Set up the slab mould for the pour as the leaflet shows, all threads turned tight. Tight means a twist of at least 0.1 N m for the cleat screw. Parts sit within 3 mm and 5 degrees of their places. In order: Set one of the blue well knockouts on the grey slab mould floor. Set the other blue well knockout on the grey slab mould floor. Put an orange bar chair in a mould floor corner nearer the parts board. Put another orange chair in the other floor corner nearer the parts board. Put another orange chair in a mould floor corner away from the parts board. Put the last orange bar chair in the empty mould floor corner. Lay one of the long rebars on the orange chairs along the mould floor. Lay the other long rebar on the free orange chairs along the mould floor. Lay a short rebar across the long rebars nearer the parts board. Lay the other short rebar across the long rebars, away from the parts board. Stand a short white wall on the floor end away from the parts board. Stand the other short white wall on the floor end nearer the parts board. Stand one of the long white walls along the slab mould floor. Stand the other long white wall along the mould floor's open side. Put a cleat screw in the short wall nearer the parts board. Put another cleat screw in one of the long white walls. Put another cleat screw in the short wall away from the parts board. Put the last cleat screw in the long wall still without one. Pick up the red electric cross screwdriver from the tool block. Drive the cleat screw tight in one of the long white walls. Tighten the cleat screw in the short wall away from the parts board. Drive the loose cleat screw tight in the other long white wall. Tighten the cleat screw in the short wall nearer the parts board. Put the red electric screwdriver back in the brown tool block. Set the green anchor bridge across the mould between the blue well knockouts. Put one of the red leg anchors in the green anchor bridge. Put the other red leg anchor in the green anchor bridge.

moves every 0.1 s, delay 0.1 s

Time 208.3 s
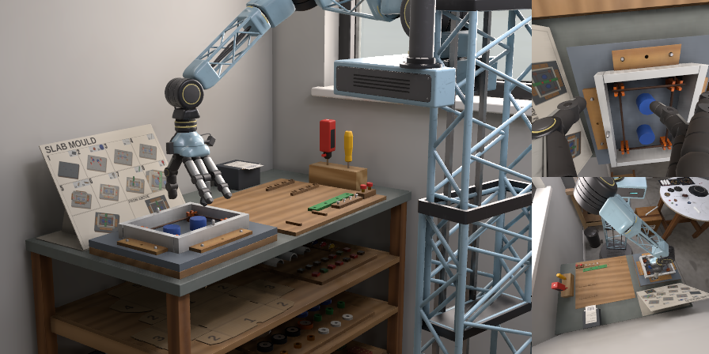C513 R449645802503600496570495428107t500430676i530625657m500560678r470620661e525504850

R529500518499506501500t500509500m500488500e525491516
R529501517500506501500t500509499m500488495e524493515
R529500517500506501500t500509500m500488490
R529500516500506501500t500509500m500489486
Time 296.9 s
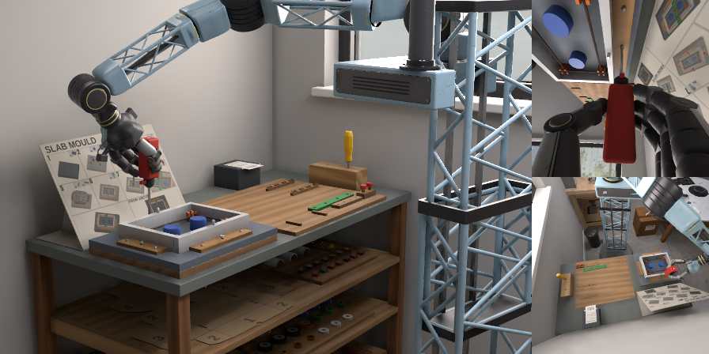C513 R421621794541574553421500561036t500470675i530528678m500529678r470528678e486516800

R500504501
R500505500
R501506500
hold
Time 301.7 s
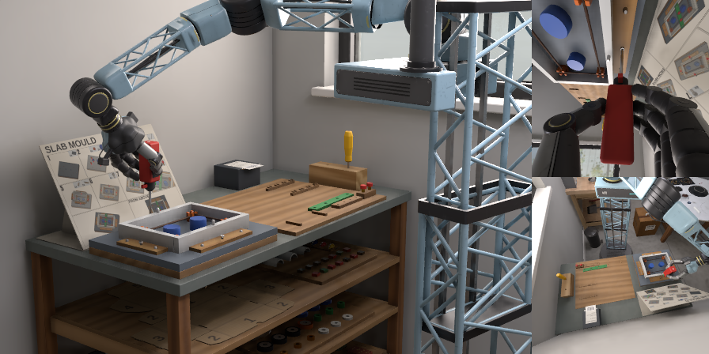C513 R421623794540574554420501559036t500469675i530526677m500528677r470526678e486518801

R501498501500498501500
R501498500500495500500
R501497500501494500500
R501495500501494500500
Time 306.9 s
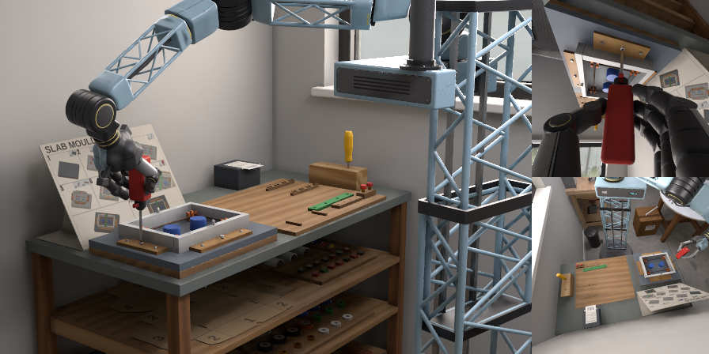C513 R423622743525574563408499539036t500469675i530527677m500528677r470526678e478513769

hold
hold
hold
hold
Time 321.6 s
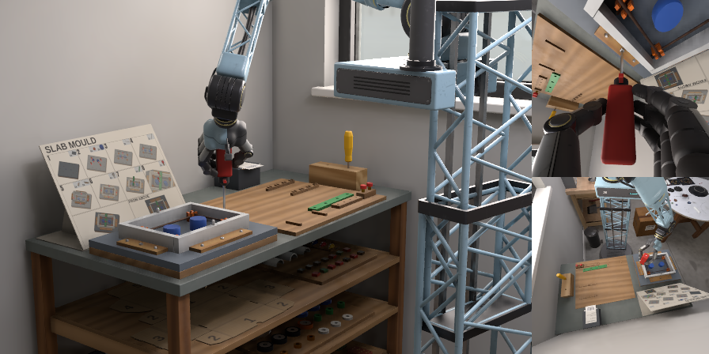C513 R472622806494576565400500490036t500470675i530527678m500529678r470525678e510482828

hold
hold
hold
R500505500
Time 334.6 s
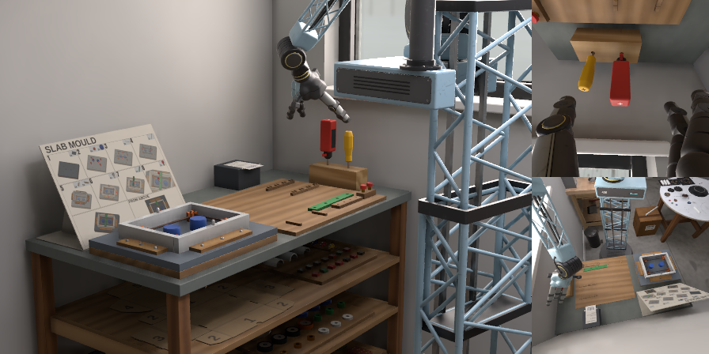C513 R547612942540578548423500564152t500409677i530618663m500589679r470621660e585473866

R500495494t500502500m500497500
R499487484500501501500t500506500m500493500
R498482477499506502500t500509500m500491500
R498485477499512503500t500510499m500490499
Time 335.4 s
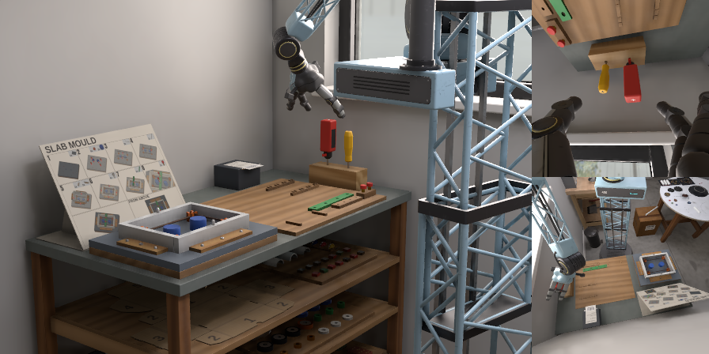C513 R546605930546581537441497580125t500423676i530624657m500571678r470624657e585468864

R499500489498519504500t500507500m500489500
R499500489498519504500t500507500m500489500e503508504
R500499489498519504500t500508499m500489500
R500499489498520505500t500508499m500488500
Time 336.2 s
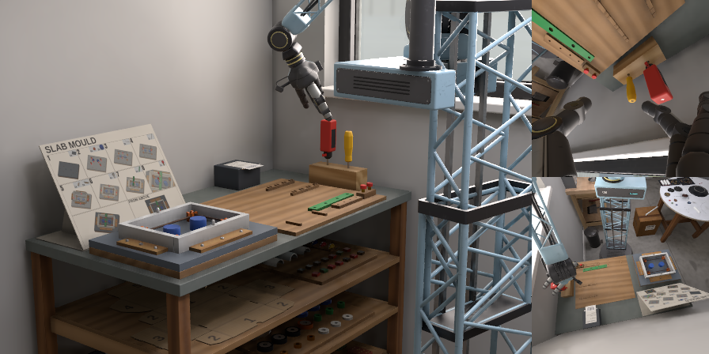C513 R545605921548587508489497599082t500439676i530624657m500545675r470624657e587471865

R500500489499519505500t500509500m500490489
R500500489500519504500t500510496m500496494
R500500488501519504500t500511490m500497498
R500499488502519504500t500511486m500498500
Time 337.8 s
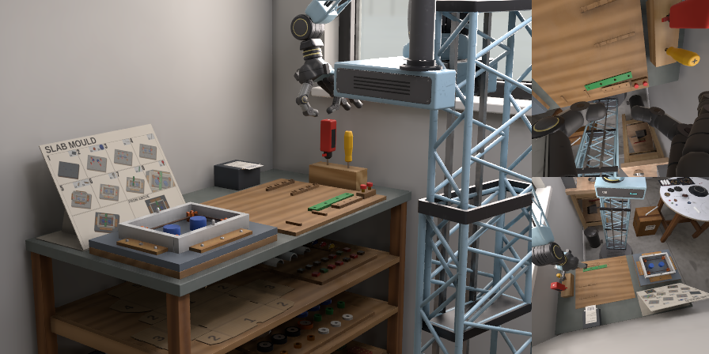C513 R545605901517597481584496554039t500466658i530625657m500528659r470623658e602462862

R500499487503519502500
R500500487504519501500
R498500487504519500500
R499500487504519499500
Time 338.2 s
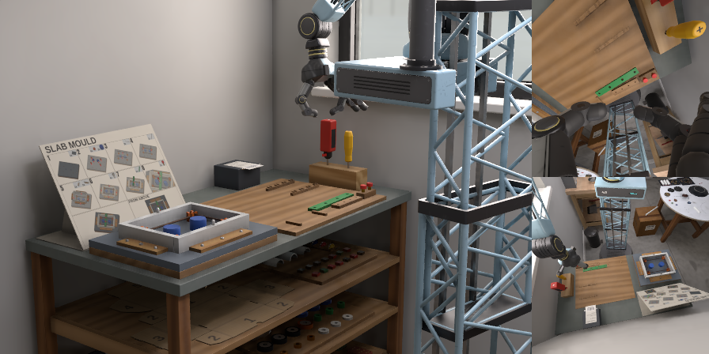C513 R545605896510598482596495528040t500467658i530625656m500531660r470625656e604456858

R500499487504519499500e494485490
R500499487504519499500e494485490
R499500487504519500500e492485489
R499500487505519500500e488485488
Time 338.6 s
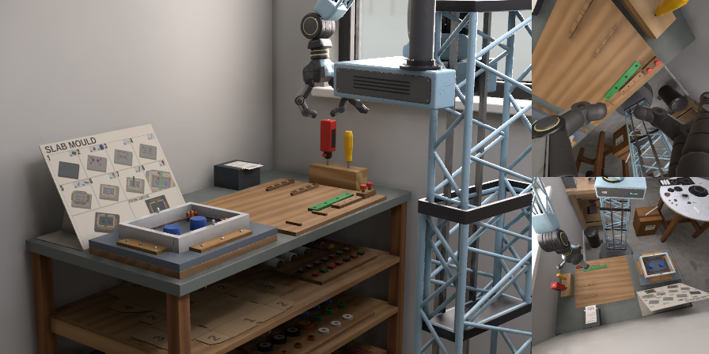C513 R544605891507599486600493500040t500467658i530625656m500531660r470625657e601450854

R499501486504519499500e482483486
R499501486504518499500e471481483
R499505485504518499500e462482481
R498509484504519499500e457485481
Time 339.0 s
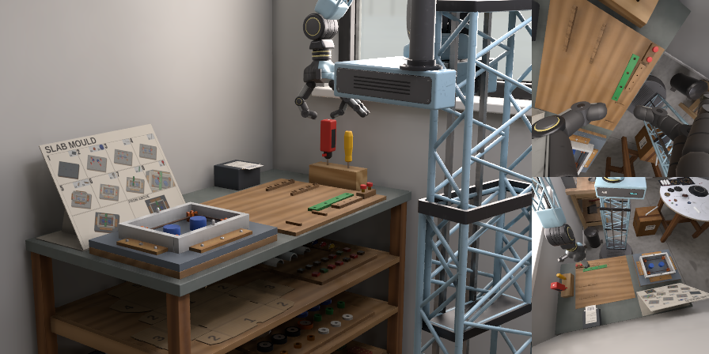C513 R544606885504599491596493473040t500467658i530625656m500531660r470625657e593443849

R499516482504518499500e454493484
R499524482504516499500e452501488
R499532482503512499500e453510495
R499536485501507499500e457518501
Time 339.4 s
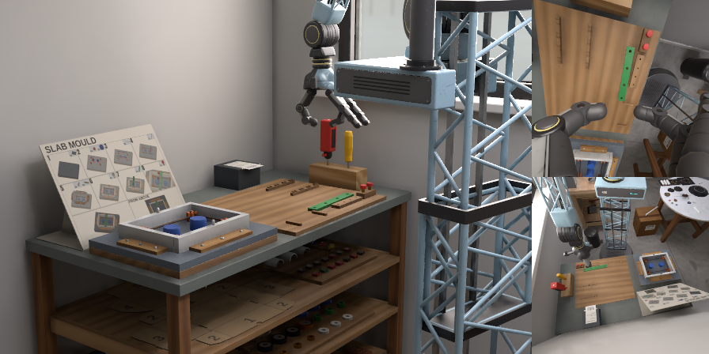C513 R544612879504600496586495449040t500467658i530625656m500531660r470625657e575439842

R499538487e462523505
R500538488e466526506
R499538488501500500500e469527507
R499538488e472529508
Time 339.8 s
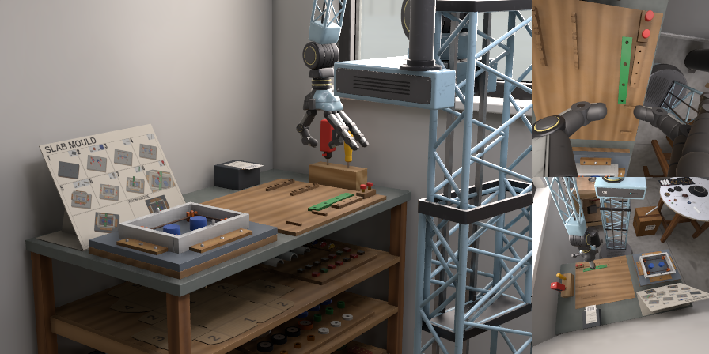C513 R543627873504600496582494443040t500467658i530625656m500531660r470625657e560448844

R499538489e475530509
R500538489e478531509
R500538488
R499538488
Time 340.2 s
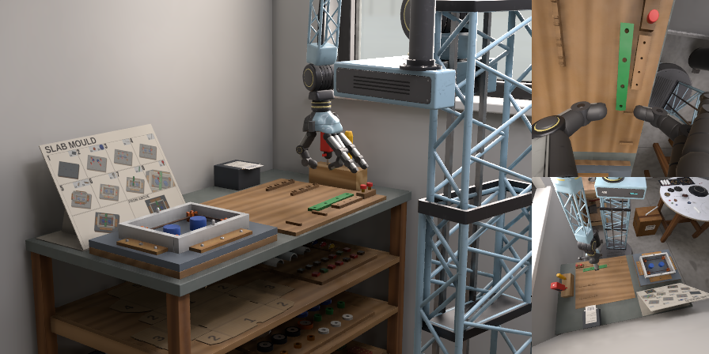C513 R543643869504600497582495443040t500467658i530625656m500531660r470625657e549461848

R499536489
R499532490
R500523493
R500511496
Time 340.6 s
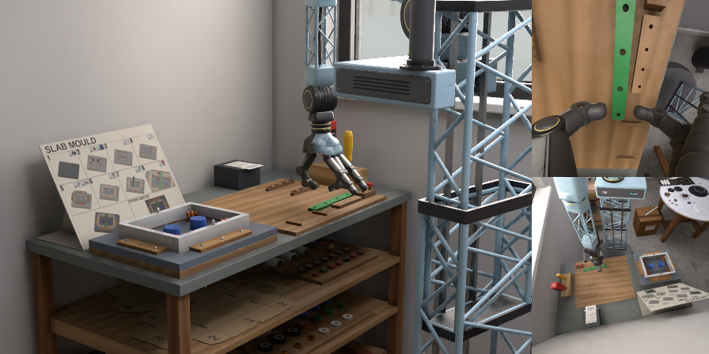C513 R543658864504600497582495443040t500467658i530625656m500531660r470625657e544474853

hold
hold
hold
R501510502500501500500
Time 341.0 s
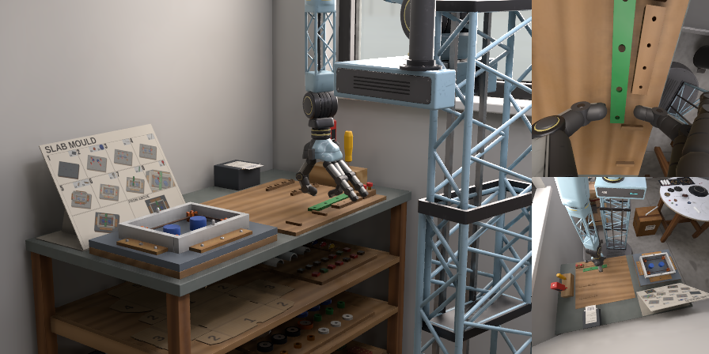C513 R543660863504600497582495443040t500467658i530625656m500531660r470625657e543476853

R503519504500502500500
R503524504
R501520503
R500512500
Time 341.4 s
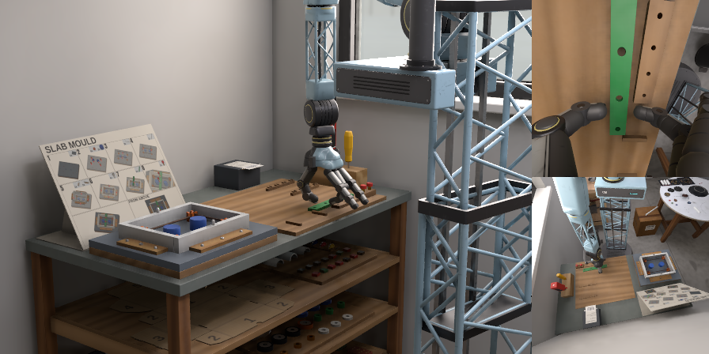C513 R544668865504600497581495442040t500467658i530625656m500531660r470625657e544482856

Rm500500501
hold
Rt500501501
Rt500504501m500496501
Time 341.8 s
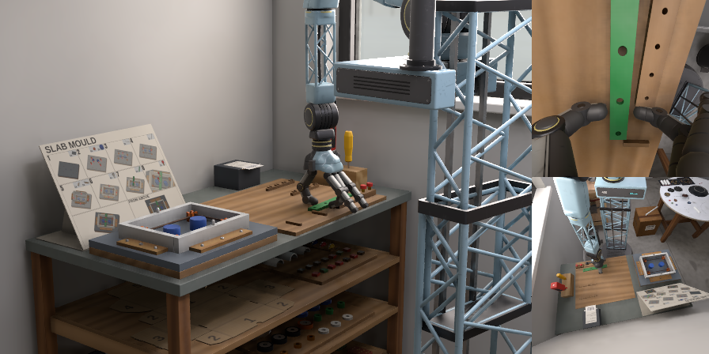C513 R543669865504600498581495442039t500468657i530625656m500530660r470625657e543485857

hold
Rt500504501m500495500
Rt500503501m500495500
Rm500495500
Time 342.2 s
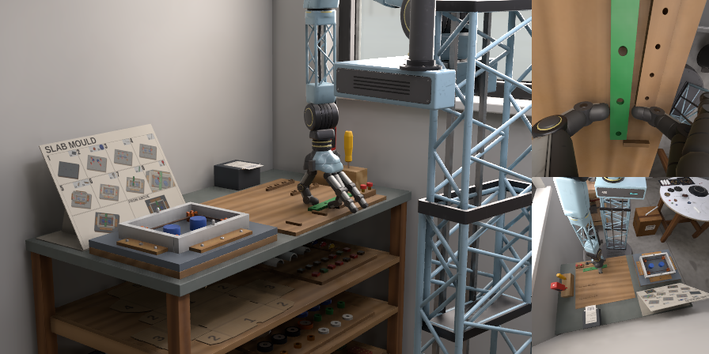C513 R543669865504600498581496442032t500471657i530625656m500527660r470625657e543485857

Rt500502501m500495500
Rt500503501m500494500
Rm500498500
Rt500502499i500498501m500494497r500499501
Rt500508496i500494506m500484491r500496503
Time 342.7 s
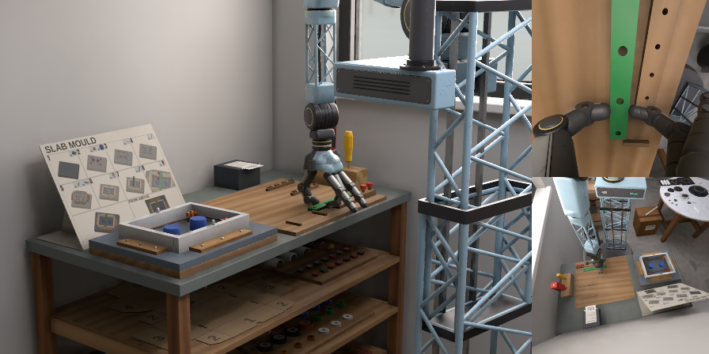C513 R543669865504600498581496442026t500473658i530625656m500523661r470625657e544485857

Rt500514492i500493506m500474484r500493506
R501500499t500516492i500492506m500473484r500493506
R501492500t500517492i500492506m500473485r500492506
R501483500i500492506r500492506
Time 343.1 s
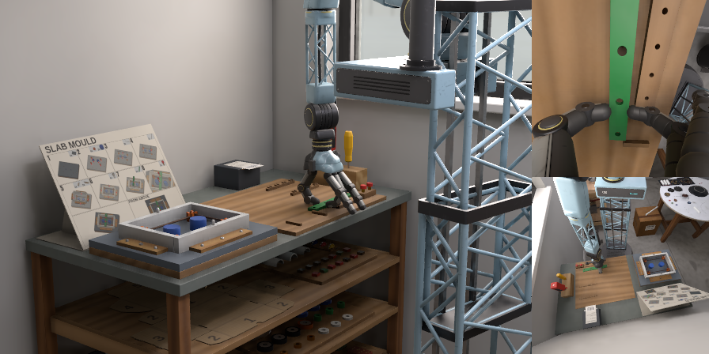C513 R544669864504600498581495442023t500474657i530616664m500520659r470618663e543485857

R500478500t500515493i500492505m500478488r500492506
R500480500t500511495i500492505m500483492r500492505
R500488500t500509496i500492505m500487494r500492505
Rt500511494i500492505m500484492r500493504
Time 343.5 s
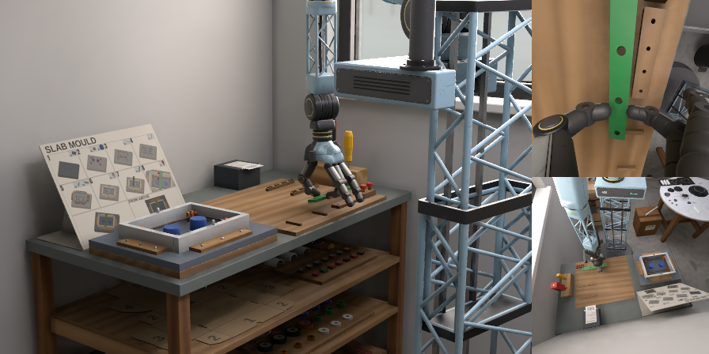C513 R544661865504600498581495442022t500474658i530607670m500519660r470608670e544478855

Rt500513493i500492505m500482490r500493504
Rt500515492i500493504m500479488
R499498499t500517490m500475485
R497489497500499500500t500518490i500498501m500474484r500498501
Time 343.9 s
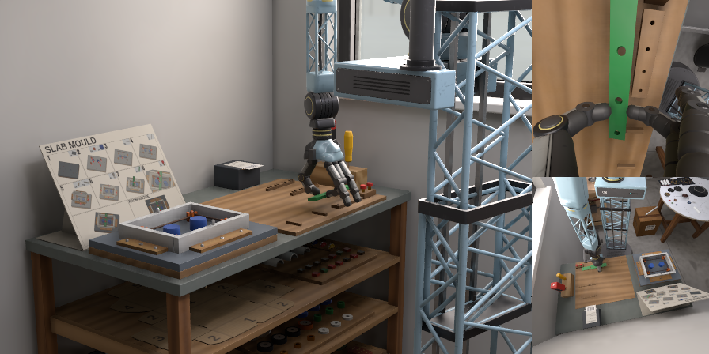C513 R544661865504600497581495442022t500474658i530598675m500519660r470600674e544477854

R493480492500496500500t500520489m500472484
R483480480500491500500
R472487468500486500500
R465493460500482500500
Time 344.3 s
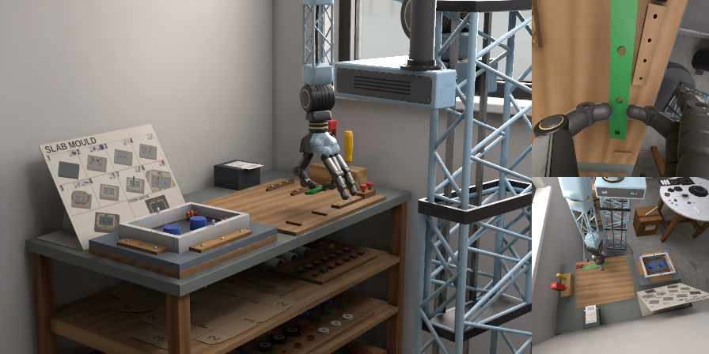C513 R539654859504600498586495449022t500474658i530597676m500520660r470599675e542471850

R463495458500481500500t500517490i500499500m500476486r500498501
R464496457500481500500t500516491m500476487
R464495458500481501500t500518490i500499500m500474485
R464495458500481501500t500520488i500498500m500472482r500499500
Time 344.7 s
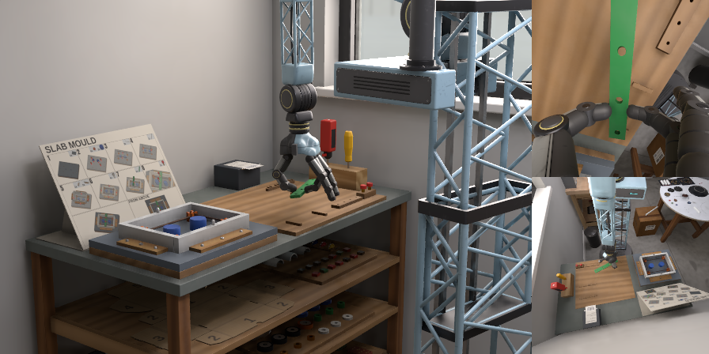C513 R524652842504600499596495474022t500474658i530596676m500520661r470598676e527468837

R463495458500481501500
R463496458500481500500r500499500
R464496457500481500500m500472483r500498500
R464495458500481500500t500518489m500473484r500497501
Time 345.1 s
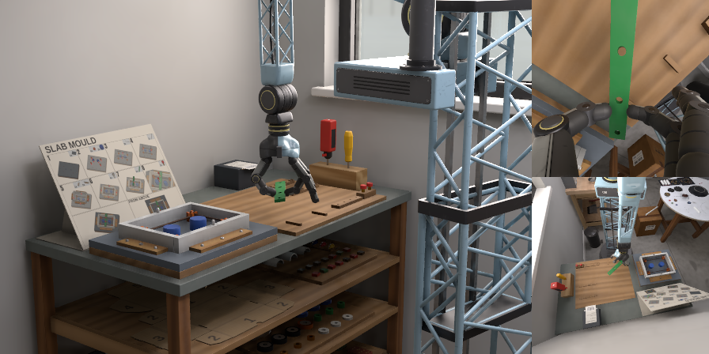C513 R509650826504600500600496501022t500475658i530594676m500520660r470596676e513466821

R464495458500481501500t500519489
R464495458500481501500t500518489
R464495458500481501500t500519489
R464495458500481501500t500520488m500472483
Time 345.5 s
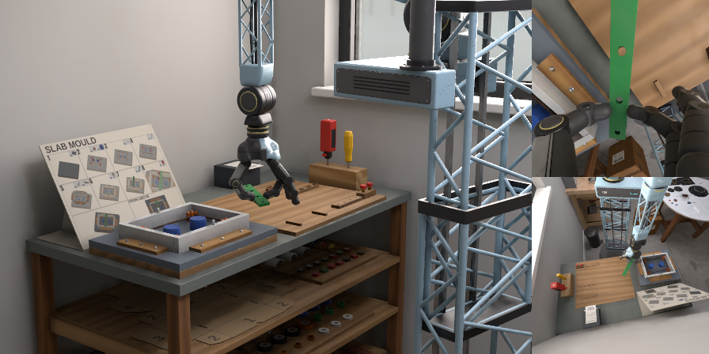C513 R494649808503600501596497528022t500475658i530594676m500520661r470594677e502465803

R464495458500482501500e485498458
R464495458501481501500r500501500e487498459
R464495459501481501500t500518489m500474485r500501500e489499461
R463495458500481501500t500519488m500473484
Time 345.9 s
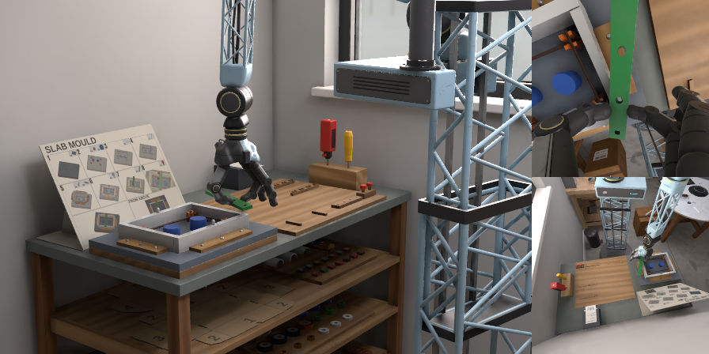C513 R479647792502600502585497552022t500475658i530594676m500520661r470594676e496464786

R463495457500481501500t500520488m500472483
R465495459500481501500
R467497461500482501500
R475503471500487501500
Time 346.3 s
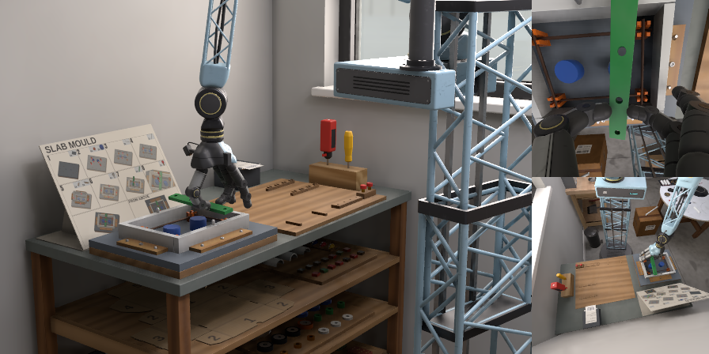C513 R464645775500600503568498574022t500475658i530594676m500520661r470595676e492463771

R486508483500493500500
R495507494500497500500
Rt500517490i500499501m500476487r500498500
Rt500513492i500495502m500481491r500496502
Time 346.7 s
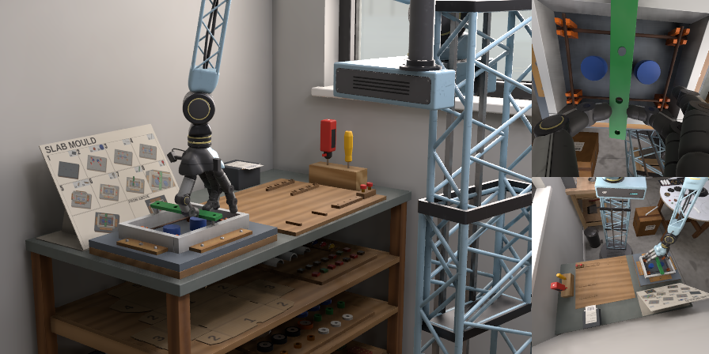C513 R458647768500600503560498580022t500475658i530594676m500520661r470595677e490467765

Rt500510494i500496502m500487494r500496502
R499500501i500499501r500499500
R498500502500501500500i500502499r500501499
R498501503500502500500
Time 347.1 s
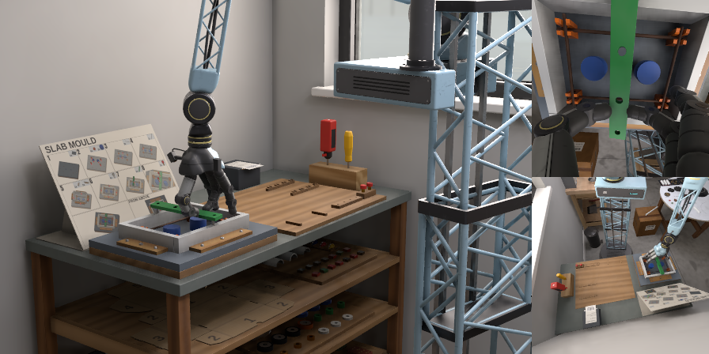C513 R458647768500600503560498580022t500475658i530591678m500520661r470591678e490467765

R499501502
R500502501i500502499r500502499
R500505500
R500508500
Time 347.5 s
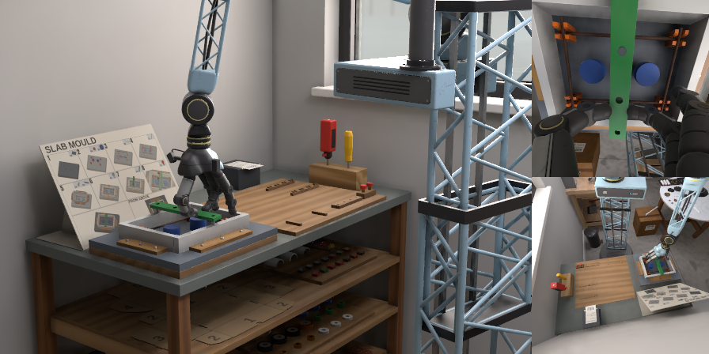C513 R458648769500600503561498579022t500475658i530593677m500520661r470593677e489467765

R500510500
R500509500
R501506500t500512493i500501500m500484493
Rt500514492m500481491
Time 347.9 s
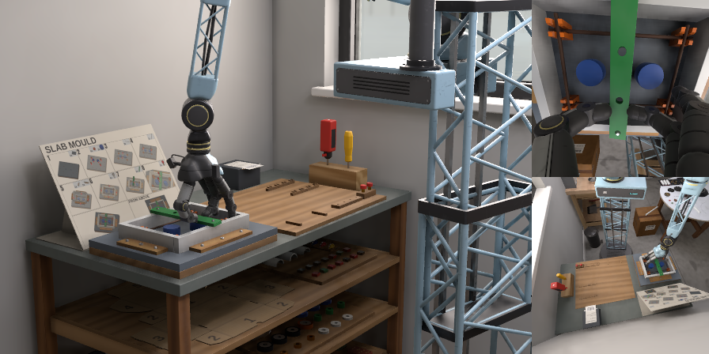C513 R457651769500600503561498579022t500475658i530594676m500520661r470594676e488471765

Rt500515492m500478489
Rt500517490m500475486
Rt500514493m500479490
Rt500505498m500492497
Rt500499500m500500501
Rm500501500
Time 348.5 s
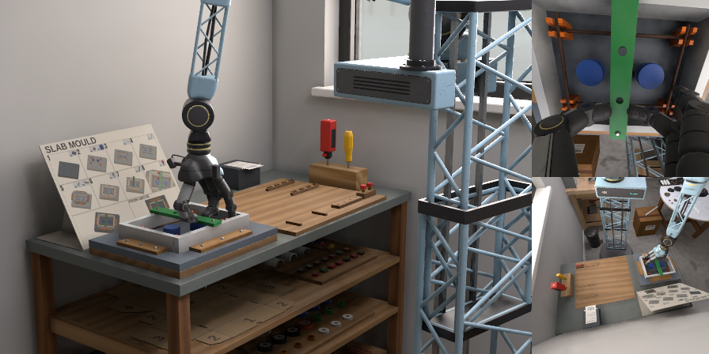C513 R458651769500600503561498579022t500475658i530595676m500520661r470594676e488471765

Rt500499500
Rt500498500m500501499
R500501500t500496500m500503499
Rt500492501i500510495m500508499r500507497
Rt500492501i500517491r500516492
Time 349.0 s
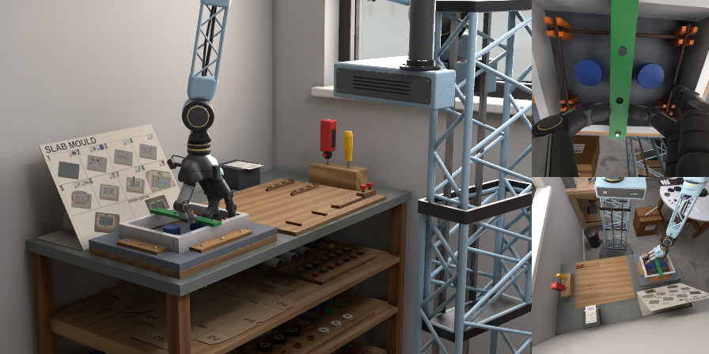C513 R458652769500600503561498579027t500472657i530595676m500523661r470594676e488471765

Rt500496501i500517490m500504500r500527484
Rt500501500i500516489r500520487
Ri500516488m500499500r500518486
Ri500515488r500519484
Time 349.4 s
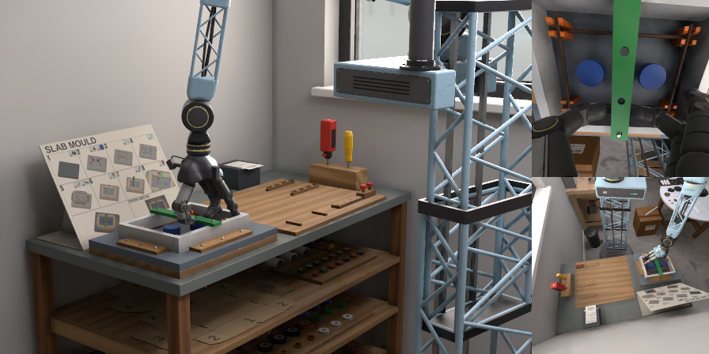C513 R457652768499600502561498579039t500467658i530610668m500529661r470610669e487471765

Ri500514489r500521482
Rt500501500i500515488r500526475
Ri500504497r500528473
Rr500528472
